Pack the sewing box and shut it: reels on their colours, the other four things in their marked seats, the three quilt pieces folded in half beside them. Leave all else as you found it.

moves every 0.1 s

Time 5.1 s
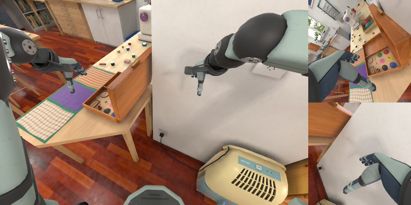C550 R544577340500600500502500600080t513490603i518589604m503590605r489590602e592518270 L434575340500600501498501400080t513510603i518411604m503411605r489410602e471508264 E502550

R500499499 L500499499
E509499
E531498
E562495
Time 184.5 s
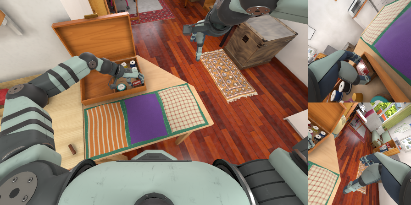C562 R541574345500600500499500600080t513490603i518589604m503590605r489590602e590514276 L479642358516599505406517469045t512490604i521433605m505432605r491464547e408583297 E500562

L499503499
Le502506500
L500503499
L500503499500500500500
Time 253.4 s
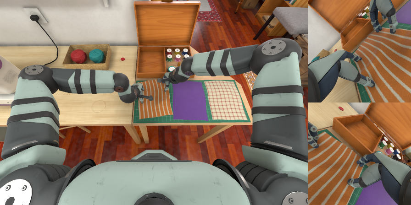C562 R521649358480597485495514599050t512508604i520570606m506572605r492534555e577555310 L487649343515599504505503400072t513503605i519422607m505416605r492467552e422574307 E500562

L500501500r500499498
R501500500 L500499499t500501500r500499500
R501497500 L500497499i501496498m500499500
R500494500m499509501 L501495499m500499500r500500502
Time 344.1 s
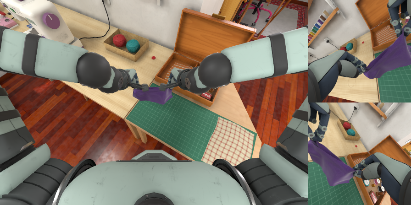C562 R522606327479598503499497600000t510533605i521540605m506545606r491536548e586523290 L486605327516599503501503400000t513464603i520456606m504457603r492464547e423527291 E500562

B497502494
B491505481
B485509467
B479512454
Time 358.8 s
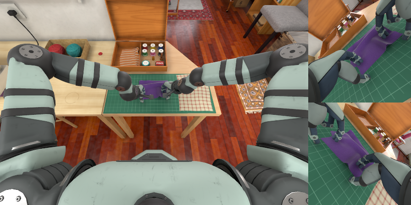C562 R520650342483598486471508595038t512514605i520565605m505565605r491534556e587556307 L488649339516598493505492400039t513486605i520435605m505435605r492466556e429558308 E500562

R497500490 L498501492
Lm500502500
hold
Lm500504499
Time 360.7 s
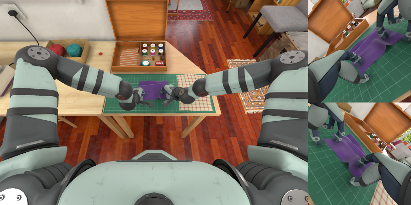C562 R520651341478598501471492595039t512513604i520565605m505565605r491534556e590559306 L488650337516598507505507400037t513485604i520435605m505436605r492466556e431560310 E500562

R500504499500500500500
hold
Lt499502500
Rt501502500i500498500m500499500 Lt499500500i500501500m500502500
R500504498501500500500t500505500i500495500m500495500 L499504498502500500500t500496500i500505500m500505500
R500504497t500508500i500491500m500492500 L499504497t500492500i500508500m500508500
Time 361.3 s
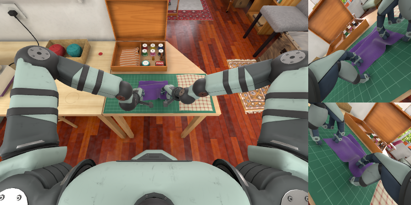C562 R520651340478597501471492595034t512515604i520562605m505562605r491534556e590559306 L488650337516598508505508400033t513484604i520438605m505439605r492466556e431560310 E500562

R501504496502500500500t500511500i500490500m500490500 L500504496502500500500t500489500i500510500m500510500
R501504497502500501500t501511500i500489500m500489500 L500504497502500501500t499490500i500511500m500511500
R501504498502500501500t501511500i500494500m500495500 L500504498502500501500t500489500m500505500e503507502
R500504499t501511500i500495500m500495500 L500504499502500500500t500490500m500505500
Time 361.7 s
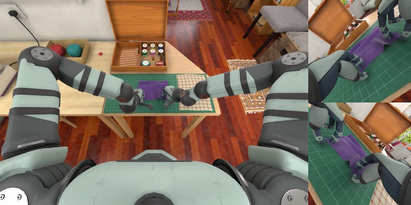C562 R520651339477597503471490595016t512522605i520551606m505552605r491534556e591560306 L488650336515598510504509401016t512478605i520449605m505449605r492466556e432561311 E500562

R500504499502501500500t501506498i499497499m500498499 L499505499502500500500t500495500i500503500
R500504499t502517494i498490497m499491497r500500498 L498505499502500500500t501492499
R500504499502500501500t504529487i497485494m499486493 L499505498502499500500t501488497i499504499m500504498r500500499
R500503499t504533483i497484493m499484492r500500497 L499505498502499500500t502479493i498508497m500508496r500500497
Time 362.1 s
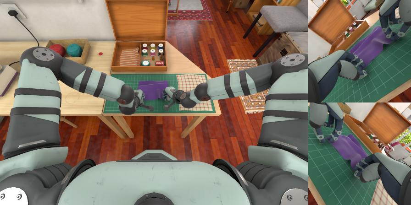C562 R520652338477597505471488595000t513538600i519543604m505541601r491534554e592561306 L488650335516598512505511401008t513474605i520453605m505453604r492466555e433561310 E500562

R500500497502500501500t503522488i498487494 L499505498503500500500t503472488i498511495m499511494
R500499496t499488505i501505502m501508504r500500502 L499504498t502478490m499508496
Rt499489506m501510505 Lt501491496i499505498m500503499r500500498
R500499497501500500500m501510505 L500500496t501492497r500500498
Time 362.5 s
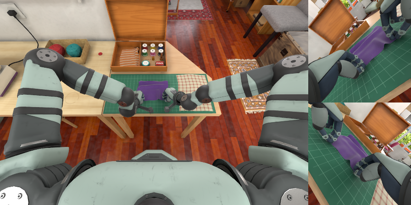C562 R520652336476597506471487595000t514536602i520546605m505542602r491534555e593562304 L488651334515598514505513401000t513460601i520456604m504458602r492466552e434562310 E500562

R500500499i500502500m501509504 Lt501493498m501502500r500500498
Rt499496501m500505503 L501501498500500500500t499509504i501497502m501492504r500500504
Rt499495501m500505502
Rt499494501m500504502 Lm501491504
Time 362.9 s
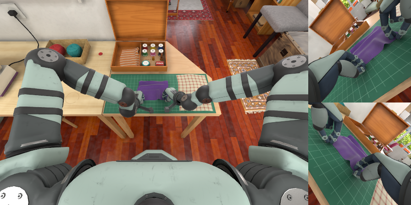C562 R521651337476597507472486595003t513533604i520548605m505548605r491534555e594562305 L488651334515598514505514401000t513463603i520453606m505456603r492466555e434563311 E500562

Lt499508502i500499500m501491504
Rt499495501 L500501499t499510502
R500500500t499494502 L500499499t499511502m500492504
R500497500 L500497499t499510502m500492504
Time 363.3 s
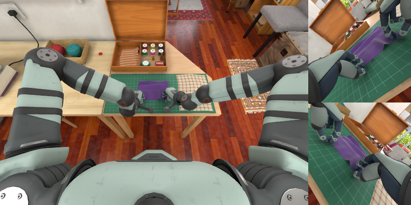C562 R521651337476597507472486595006t513530605i520548605m505550606r491534555e594562304 L488650334515598514505514401005t513469604i520452605m505451606r492466555e434562310 E500562

R500495500 L500495499t499508502
R500494500m500499499 L500494499
R499495499t500502499m500497499 L500495499t500499500m500502499
R499497499t501503499 Lt501496499m500505498
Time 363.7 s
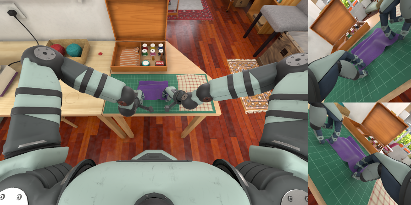C562 R521649337476597507472486595008t512528605i520548605m505549606r491534555e594560304 L488648334515598514505513401011t512474605i520452605m505447607r492466555e434561310 E500562

Rt501503499 L500499499t501495499m500505498
hold
R500500499 Lm500502499
hold
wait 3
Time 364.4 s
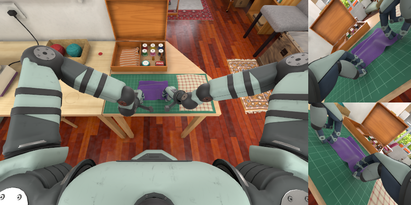C562 R521649337476597507472486595006t513530605i520548605m505548605r491534555e594560304 L488648334515598514505513401005t513470604i520452605m505452605r492466555e434561310 E500562

R500500500499500500500t500497500i500504500m500504500 L500499500t500503500i500496500m500496500
R499500501499501499500t500493500i500507500m500507500 L501499501499500500500t500507500i500493500m500493500
R499499502498502499500t500490500i500510500m500510500 L501499503497500500500t500510500i500490500m500490500
R499499503497503499500t500489500i500511500m500511500 L500500505496500500500t500511500i500489500m500489500
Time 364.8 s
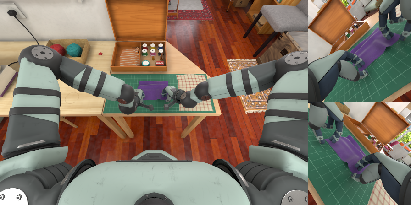C562 R520649338477597505473489596021t513522605i520556605m505556605r491534555e592559304 L488648335515598511505510401021t513477605i520444605m505444605r492466555e433560310 E500562

R499499504497503499500t500488500i500512500m500511500 L500499505497500500500t500512500i500489500m500489500
R499499504496503499500t500492500i500508500m500508500 L501499505497500500500i500492500m500492500
R499499504496503499500 L501499506496500500500
R499499504496503499500 L501499506496500500500
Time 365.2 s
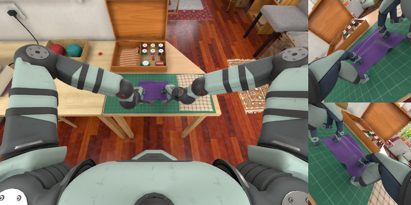C562 R520649340478598500478495597040t512513605i520566605m505566605r491534555e589557306 L488648338515599506505505400040t513487605i520434605m505434605r492466555e432559309 E500562

R499499504497503499500 L500499505497500500500
R499499503498503499500e496502502 L500499503497500500500
R499500502498502499500 L500499502
R500500500498501500500 L500499502499500500500
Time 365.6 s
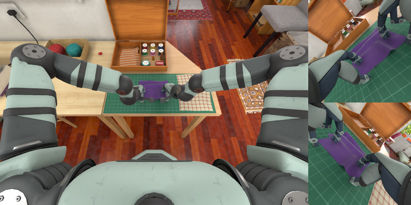C562 R520649341480598497481499598040t512513605i520566605m505566605r491534555e587557306 L488648339515599502505501400041t513487605i520434605m505434605r492466555e431558308 E500562

hold
hold
hold
R500501500 L500502499
R500503500 L500503499
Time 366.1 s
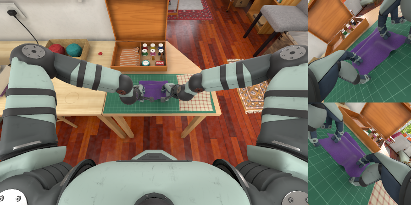C562 R520649341479598497481499598040t512513605i520566605m505566605r491534555e587557306 L488648340515599502505501400041t513487605i520434605m505434605r492466555e431558309 E500562

R500503499 L500504498
R500502499 L500503498
R500502499 L500502499
R499502499 L500502499
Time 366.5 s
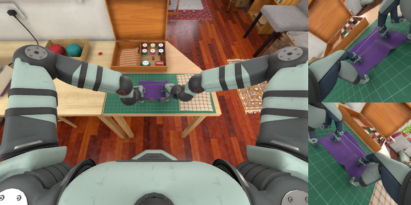C562 R520650341479598497481499598040t512513605i520566605m505566605r491534555e587558307 L488650340515599502505501400040t513487605i520434605m505434605r492466555e431559309 E500562

R500502499 L500503499
R500502499
hold
Lm500499501
hold
Lm500498502
Rt500503500i500498500m500499500 Lt500498500i500502500m500500501
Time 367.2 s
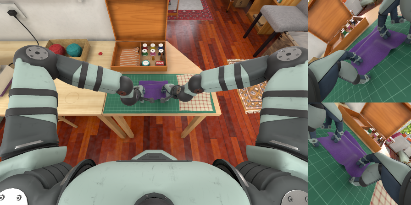C562 R520651342479598498481498598040t512513605i520566605m506566605r491534555e587558307 L488650340515599503505502400040t513488605i520434605m506435605r492466555e431560309 E500562

R500502498498500499500t500507500i500495500m500495500 L500503497498500500500t500494500i500505500m500504501
R500502497t500510500i500492500m500492500 L500503496497500499500t500491500i500509500m500507501
R500502496497500500500t500511500i500490500m500489501 L500503495496500499500t500489500i500510500m500508501
R501502495t500511500i500489500m500489501 Lt500489500i500511500m500498501
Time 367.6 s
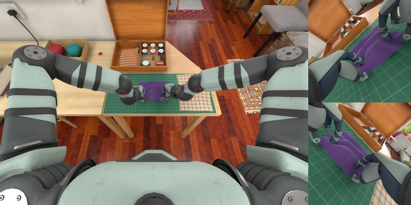C562 R520651341479598496482500598024t513522605i520558605m506560605r491534555e587558307 L489650340516599501505500400027t513479605i520442606m506438605r492466555e431559309 E500562

R501502495498500499500t500503500i500494500m499500500 L500504494497500500500t500490500i500506500
R501503494498500499500t501509497i499495499m499496498r500500499 L500504494t500497500i500506500m499497500
R501503495t500501500i500499500m499498500r501500500 L500504494t500496500
R501503496t500502500i500496500m500494501 L500504495t501493497i499505498m499506499r500500499
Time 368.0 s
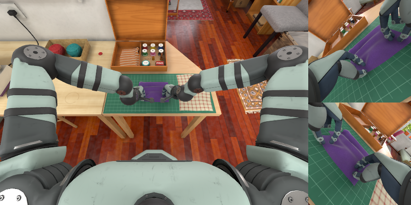C562 R520651340480598495482502598010t513530604i520551605m505555604r492534555e587557307 L489650338516599500505499400016t513471605i520451606m506433605r492466555e431559309 E500562

R501502495m500497501r500500501 L500504494t500499500i500502500m500501501r500501500
R501503494t500502499i500499499m500499500 L500504494t500495498i499503499m500503500r499500500
R501503494t501516494i499493497m499493497r500500498 L500504493t501485494i498509497m499509499r500500498
Rt503528486i498487494m499488494 L500504493t504472485i497515493m499516496
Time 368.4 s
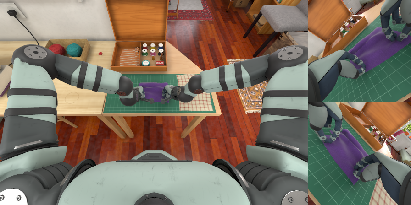C562 R521651339480598494482502598000t513538601i519546603m505550603r492534555e587557307 L489650337516599500505499400004t513461601i519456604m505434604r491466554e431559309 E500562

Rt504529484i497485494m499486494 Lt504474484i498514493m499518495r500500497
R500500498t504521487m500491496r500500498 Lt505479487i498514493
Rt504517490r500500498 Lt506483490i499515493m500507499r500500498
Rt501487505i503503501m501504504r500500502 Lt504516507i505495502m501495504r500500503
